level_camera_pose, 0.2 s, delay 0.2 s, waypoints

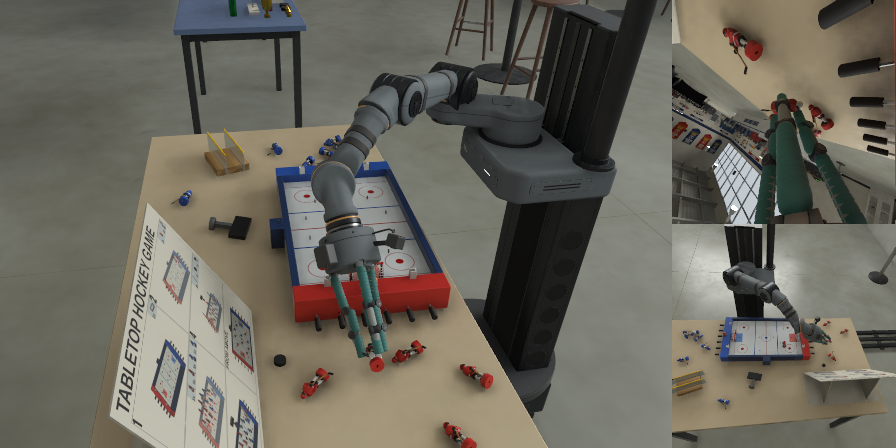R 73 688 666, 24 67 -70, -21 74 64, 29. Base. Camera 739, 1 55 83, 100 -1 0
R518672416524567430479574564029 B500500500

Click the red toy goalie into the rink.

R518663418525567430489574566025 B500499500
